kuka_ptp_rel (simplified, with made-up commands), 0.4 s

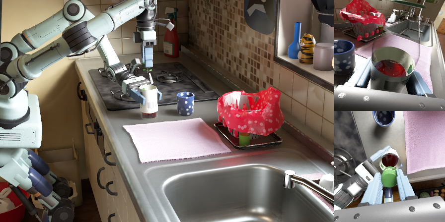R joints 28 42 79 70 -63 103 -145, 429 -185 215, 0 0 -100, 0 -100 0, 32. L joints -20 49 2 101 123 40 9, 434 -199 82, 39 -89 -24, -92 -40 0, 66. Torso joints 277. Camera 11 -2014 706, 24 91 -34, 96 -26 -2

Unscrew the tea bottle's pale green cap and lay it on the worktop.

R: PTP_REL {A1 -3.73, A2 -0.35, A3 -5.41, A4 -11.50, A5 -0.43, A6 2.39, A7 -1.69}
R: GRIP(24.2)
L: PTP_REL {A1 0.00, A2 0.09, A3 0.00, A4 -0.07, A5 0.00, A6 -0.01, A7 0.00}
L: GRIP(61.4)
